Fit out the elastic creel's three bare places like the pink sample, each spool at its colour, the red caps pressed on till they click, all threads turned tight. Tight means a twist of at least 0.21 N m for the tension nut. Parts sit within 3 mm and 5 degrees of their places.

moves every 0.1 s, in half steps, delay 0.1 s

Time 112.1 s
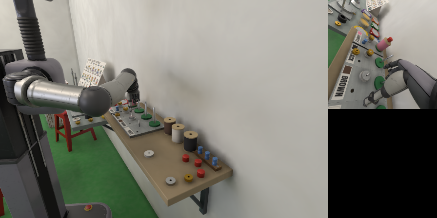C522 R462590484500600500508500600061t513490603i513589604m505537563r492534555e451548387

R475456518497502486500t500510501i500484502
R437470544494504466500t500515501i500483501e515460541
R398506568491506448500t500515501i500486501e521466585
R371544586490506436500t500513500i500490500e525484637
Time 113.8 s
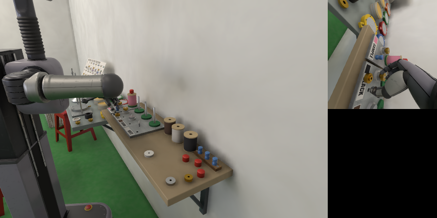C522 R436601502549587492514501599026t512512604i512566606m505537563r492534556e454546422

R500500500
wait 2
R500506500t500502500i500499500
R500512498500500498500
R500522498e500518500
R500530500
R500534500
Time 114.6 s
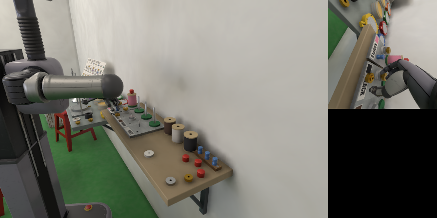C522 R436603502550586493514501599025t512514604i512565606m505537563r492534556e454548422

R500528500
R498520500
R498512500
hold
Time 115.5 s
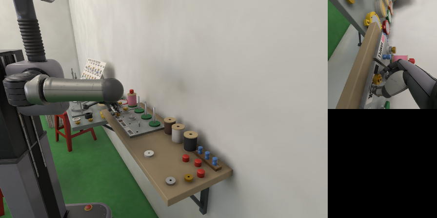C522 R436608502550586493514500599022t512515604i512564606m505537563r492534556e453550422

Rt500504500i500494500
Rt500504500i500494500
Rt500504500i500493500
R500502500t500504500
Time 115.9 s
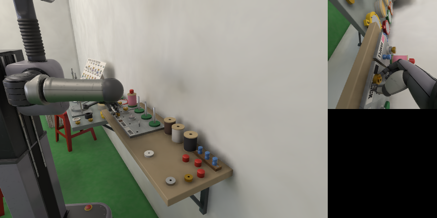C522 R436608502550586493514500599014t513520605i512558606m505537563r492534556e453550422

Rt500503499i501495498m500500499r500500499
Rt501508498i502491497m500500498r500500498
Rt501509498i502490497m500500497
R500496500i501491498r500500497
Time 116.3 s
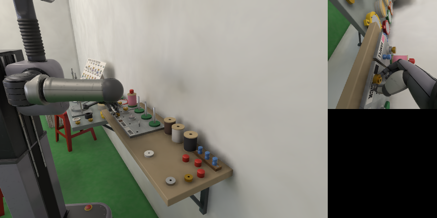C522 R436608502550586493514500599013t512520604i513556605m505537561r492534554e453550422

R500478498502502504500t501509498m500500497
R507456492502502508500r500500498
R532440462507504524500t501507499i501495499m500500497r500500498e509474411
R560438426513506541500t501505499i501496499r500500498e503476348
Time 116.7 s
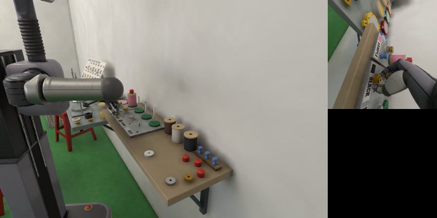C522 R437604501547588493515500599013t512521604i513555605m505537558r492534552e454549421

R585452391518510559500m500500498r500501498e483488295
R598470372523512573500t501506499i500494499e456496280
R602484367525514581500t501507499r500501499e438504301
R604490369527516584500t501508498i501492498m500501499r500501499e428520338
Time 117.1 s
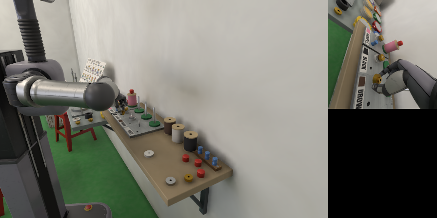C522 R451598482510599500521498598013t513521605i512556606m505537556r492535550e450546385

R604492373529518584500t501509498m500501498r500501498e430536376
R602494375529516584500i502491498e443546415
R600498374529514586500m500500498e459554450
R600500372529514584500r500500499e477554479
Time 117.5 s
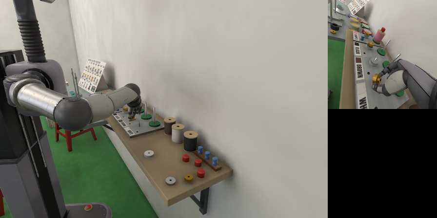C522 R465597464470594513531497595013t513521604i513556606m505538554r492536548e442551370

R598514372529512580500e494556506
R593532376525512573500
R570552405520508557500
R544564439512506539500
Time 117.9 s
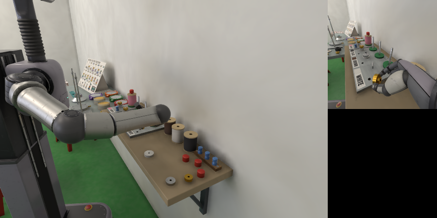C522 R481601442432567530540499592013t513521604i513556606m505537553r492536547e440561371

R520552473507504522500
R505532492
R500512500
Rt501506499i500494499
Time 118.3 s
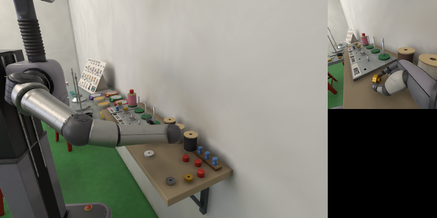C522 R484607439426559534541500591013t513521604i513556606m505537553r492536547e442565375

Rt501504499i499496499m500500501r500500501
Rm500500502r500499502
Rm500500503
Rr500499502
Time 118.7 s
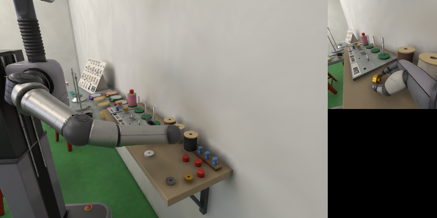C522 R484607439426559533541500591014t513520604i512556606m505537555r492535549e442565375

hold
hold
R496498502
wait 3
R498502502
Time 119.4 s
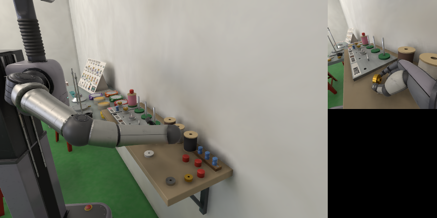C522 R484607439426559533541500591014t513520604i512556606m505537556r492535550e442565375

R498508504
R498512504
R500512504500498500500
R500508502
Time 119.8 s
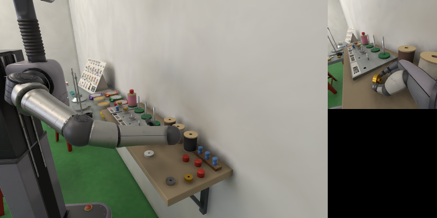C522 R484609439426559533541500591014t513520604i512556606m505537556r492535550e442566375

R502506500
hold
hold
hold
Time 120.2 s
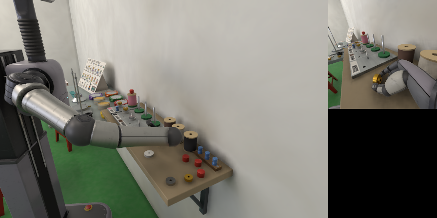C522 R484610439426559533541500591014t513520604i512556606m505537556r492535550e442566376

hold
Rt500502500i500498500
R498498502t499500500i500500501
Rt500498500i500502500
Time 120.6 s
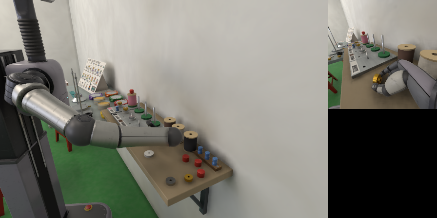C522 R484610439426559533541500591014t513520604i512557606m505537556r492535550e442566376

Rt500497500i500503500
Rt500496500i500504499
Rt500492500i500509499m500500501r500500501
Rm500500502r500499503
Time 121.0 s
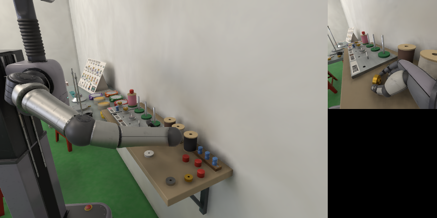C522 R484610439426559533541500591021t513516604i512561606m505537556r492535550e442566376

Rt500497500i500505500m500499504r500499504
Rm500499504r500499504
Rm500499504
hold
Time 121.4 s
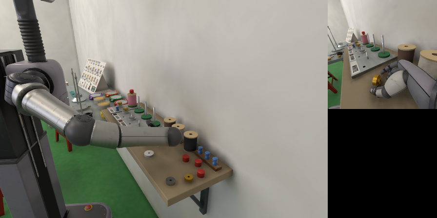C522 R484610439426559533541500591026t513513604i512566606m505536562r492533555e442566376

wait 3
R498498502498500494500
R496496502493500486500
R494494502486500473500
R492492504479500457500
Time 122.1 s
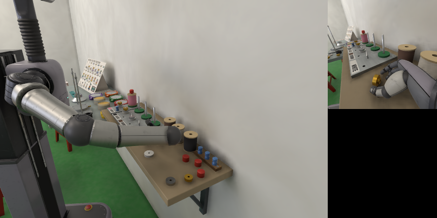C522 R484610439430564531541500591026t513513604i512566606m505536562r492533555e442565374

R490492505472500440500e468462442
R486490507465500424500e460454434
R484490507458500410500e456450435
R482490507456500403500
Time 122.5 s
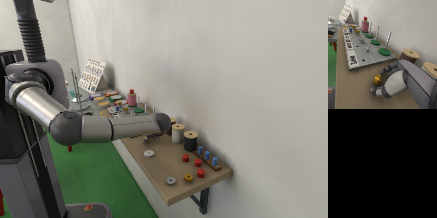C522 R484610439460590517541501591026t513513604i512566606m505536562r492533555e437558365

R481492509456500403500
R479494511458498404500e472466470
R481496513460496410500e481486481
R483498511463498418500e487506489
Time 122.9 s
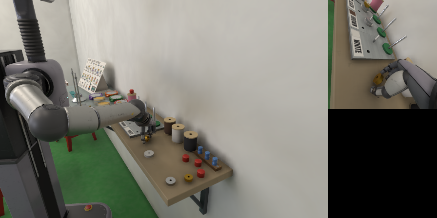C522 R482610439511599493541502591026t513513604i512566606m505536562r492533555e431551358

R489496511470498430500
R493496508479500445500
R496496506486500463500
R498496504493500478500
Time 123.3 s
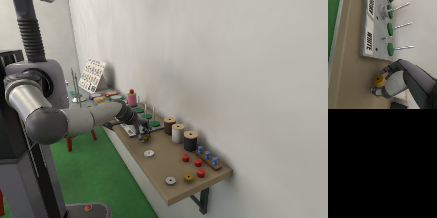C522 R482610440543588480541500591026t513513604i512566606m505536562r492533555e431554358

R500498502495500490500
hold
hold
hold
hold
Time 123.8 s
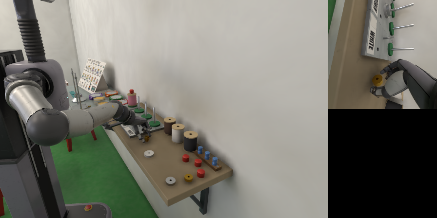C522 R482609440547586479541500591026t513513604i512566606m505536562r492533555e431554358

hold
R500500502
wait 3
R498500500500498500500t500503500i500496500
R498502498500494500500t500505500i500495500
Ri500494500
Rt500504500i500494500
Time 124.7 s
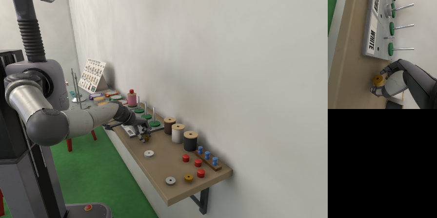C522 R482610440547586479540500592023t513515604i512564606m505536562r492533555e431554358

R498500500t500504500i500494500
Rt500504500i500493500
Rt500504500i501493500
Rt500504500i501493500
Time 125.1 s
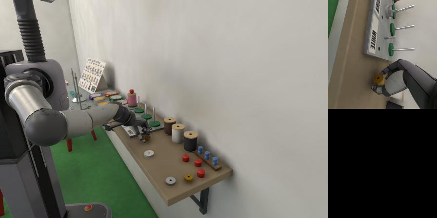C522 R482610439547586480539500592015t513519605i512557606m505536562r492533555e430554357

Ri501496499
R498498502t501508498i501492497m500500499r500501499
R500496502t501512497i501489496m500500497r500500497
R500492502
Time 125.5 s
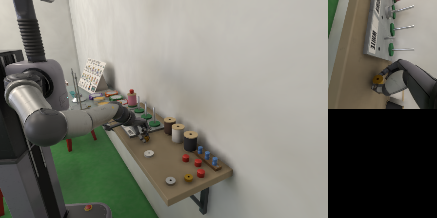C522 R482610439547586480539500592013t513520605i513555606m505536562r492534555e430554357

R500486502502500506500t501513497i502488497m500500497r500500498
R500484500505500514500m500500497r500500498
R502484500512500527500r500500498
R506486500516500539500m500500497r500500498
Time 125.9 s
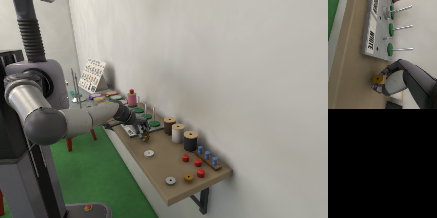C522 R482608439544588481539500592012t513521605i513554606m505536558r492534551e430552357

R508488498523500555500
R510490497528502564500i501488496m500500497r500500498e506486504
R512490497533502574500e515500513
R514492499537502580500e521518521
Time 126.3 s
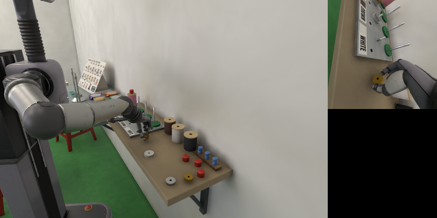C522 R482607439515598492539501592012t513521605i513554606m505536555r492534549e431549358

R514494499539500584500m500501499r500501499
R512498499541500584500
R510502501539500580500
R508506502537500576500
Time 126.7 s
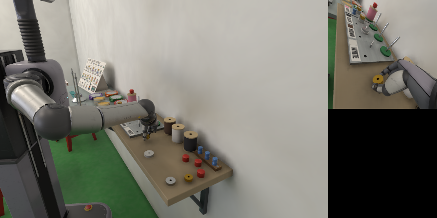C522 R483607438470595512539501592012t513521605i513554605m505537553r492535548e436554363

R508508502532500568500m500501499r500501499
R506510500528502560500
R504506500521502545500
R502504500514502531500
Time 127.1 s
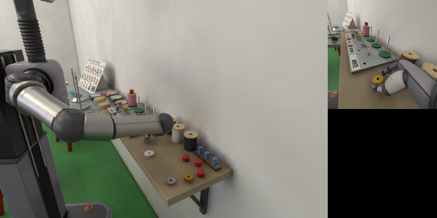C522 R483608439437573527539500592013t513521605i513554605m505538553r492535547e441561371

R500502500509500517500
hold
hold
hold
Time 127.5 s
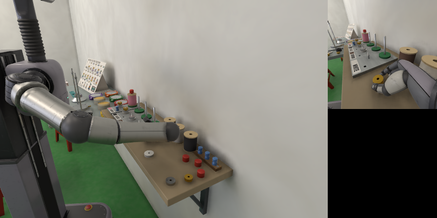C522 R484608439430565530539500592013t513521605i513554605m505538553r492536547e442562374

hold
R498504504498500500500
R497510508
R497516508
R496516506
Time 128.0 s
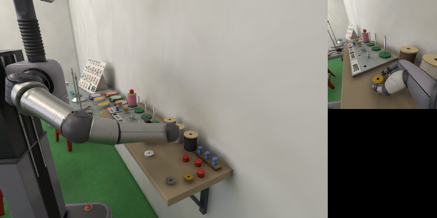C522 R483610439430564530539500592013t513521605i513554605m505538553r492536547e442563374

R498510502
R500506500
hold
hold
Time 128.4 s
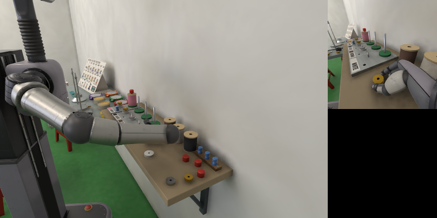C522 R484611439430564530539500592013t514521605i513554605m505538553r492536547e443563375

hold
Rt500509498i501491498
R498500502t500503499i500497499
Rt500499500i500501500
R498496502t500498500i500502500
R498490502t500497500i500503500
R498478500496504496500t500496500i500504500e493494484
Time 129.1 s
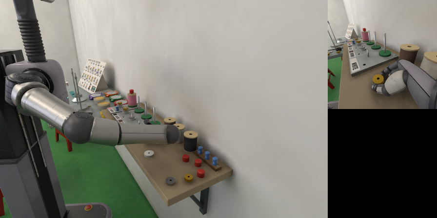C522 R484611439429564530539500592016t514519605i513556606m505538553r492536547e443563375

R496464500485516485500t499489500i500513500m500499504r500499504
R494452500472528470500t499482500i500520500m500498506r500498505
R492446502461538458500t499478499i500525499m500499507r500499506
R490448503457542453500t500480498i501522498m500500506r500499505
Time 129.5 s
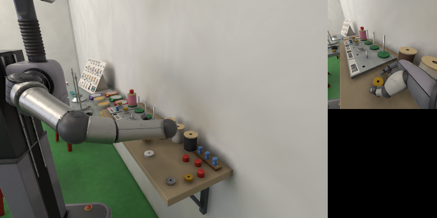C522 R484606439439573529548505588036t513506605i512571606m505537557r492534551e438557366

R490450505457544451500
R490454507457544451500i500506499r500500502e461432456
R488460507457544451500m500500501
R488468505457544451500t500499500
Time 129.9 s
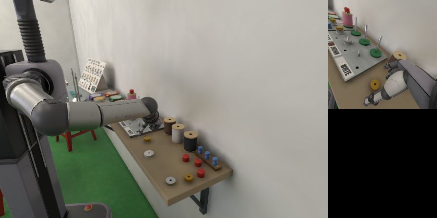C522 R483600439464591521567509574060t513490603i513589604m505537561r492534555e433547359

R490492505461542452500m500500501
R494514504465538458500
R498522506478526471500
R500516504
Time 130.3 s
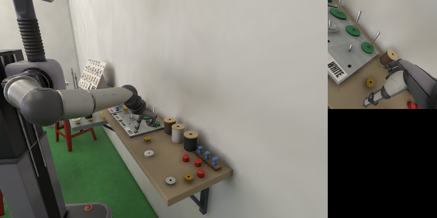C522 R482598439492600504583504555061t513489603i513589604m505537562r492534555e432541358

R500508502496506492500
hold
hold
hold
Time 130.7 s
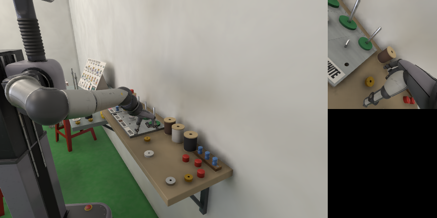C522 R483601439500600500587500549061t513489603i513589604m505537562r492534555e433541360

hold
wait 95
Ri502500500m499500507
Ri504500501m499506524
Ri506500501m499529539
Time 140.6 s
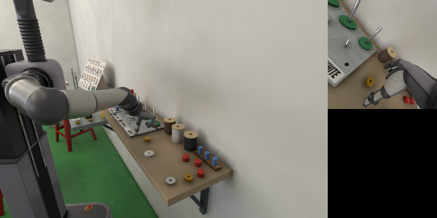C522 R483601439500600500587500549061t513489603i513589604m505536566r492534555e433541360

Ri506500500m501548535
Ri502500500m501547520
Ri502500500m500527504
Rm500513499
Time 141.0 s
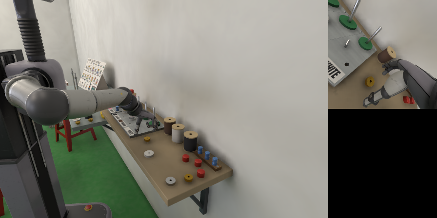C522 R483601439500600500587500549081t513489603i519589604m505577606r492534555e433541360

Ri501500500
Rm500503500
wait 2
R500502502t500511501i500491501m500493500
R500506502t500517501i500484501m500487500
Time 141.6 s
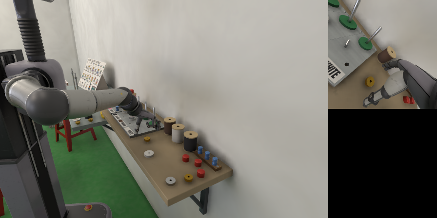C522 R483601439500600500587500549081t513489603i520589604m505590605r492534555e433541360

R498508502i500485501m500487500
R498508502t500512500i500488500m500487500
R498508502i500489500m500488500
R498510502t499507500i500495500m500489500
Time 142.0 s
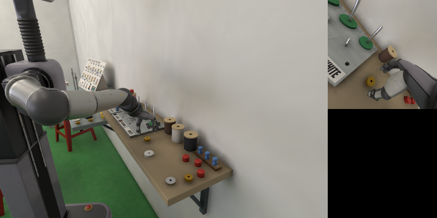C522 R483602439500600500587500549053t513507604i520571605m505574605r492534555e433541360

R500510502t500506500i500495500m500495500
R500510502t500501500i500499500m501500500
R498510502t500505500i500496500m500499500r500500499
R498510502t500502500i500499500m500498500r500500501
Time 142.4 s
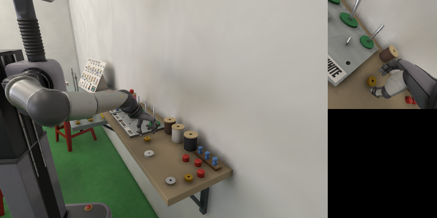C522 R483604439500600500587500549041t513512604i520566605m505567605r492534555e433542360

R498510502t500503500i500498500r499500500
R498510502t499500500i500501500r500500501
R500514502t500499500
R498518502t500499500
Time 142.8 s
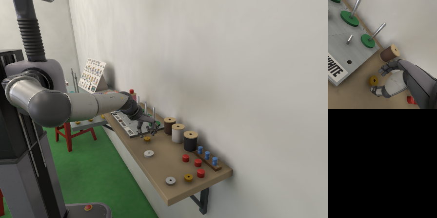C522 R483606439500600500587500549038t512514604i520564605m505565605r491534555e434543360

R500520502
R498520502
hold
hold
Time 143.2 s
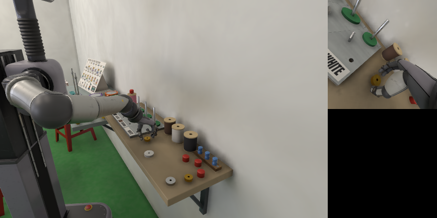C522 R483608439500600500587500549039t513514604i520565605m505565605r492534556e434544361

hold
hold
R500502502t500504500i500496500m500496500
R500504502t500505500i500495500m500495500
Ri500495500
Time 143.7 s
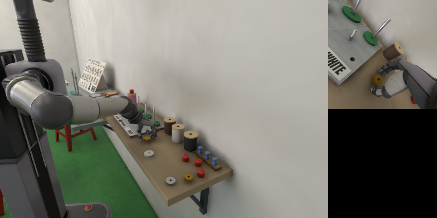C522 R483610439500600500587500549036t513515604i520563605m505563605r492534556e434544361

Rt500504500i500495500m500495500
Rt500504500i500495500m500495500
Rt500504500i500495500
R498492502t500504500i500495500m500495500
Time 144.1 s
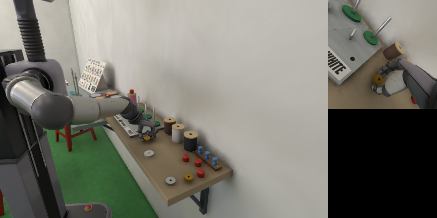C522 R483610439500600500587500549025t513520604i520557605m505557605r492534556e434545361

R498484500t500499500m500495500
R498468500t500504499i500498499m500498499r500500499
R500458500t501511497i499496498m500497498r500500498
R500464502t501517495i499495498m500496497
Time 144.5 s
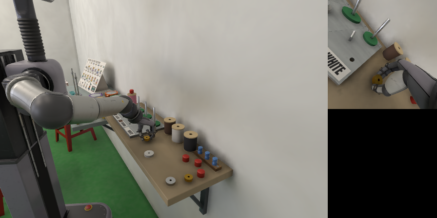C522 R483608439500600500587500549023t513519605i520554606m505554606r492534556e434544361

Rt501515496r500500497
R498490502i499493499m500494498
Ri499493498m500493498r500500498
Rt501514497r500500498
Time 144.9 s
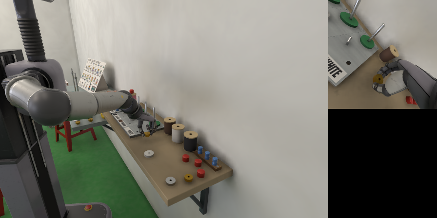C522 R483604439500600500587500549020t513522604i520555605m505556605r492534552e434542360

Rr500500498
R497486508500494500500t501515496i499493498r500500498
R491464519500486500500r500500498e498490498
R479446545500472500500r500500498e509482511
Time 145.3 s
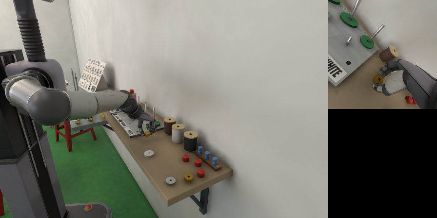C522 R483603439500600500587500550020t513522604i520555605m505555605r492534550e434541360

R463444580500452500500e524476529
R449454611500436500500e541476550
R442468628500424500500r500501499e550480561
R440476632500420500500e555484575
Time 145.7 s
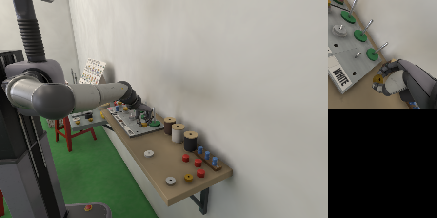C522 R477595452500600500570500571020t513523604i520554605m506556605r492534548e439537366

R438480632500418500500e555492583
R438482634500418502500e556498593
R436484636500420502500m499492497r500501499e555504605
R440496628502430500500e546510601
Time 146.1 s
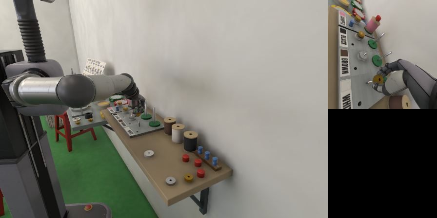C522 R468592470500600499537501593020t513523604i520554605m506556605r492535548e445536377

R450518603502446500500e536520588
R466532570502464500500e524530565
R482532537
R491522515
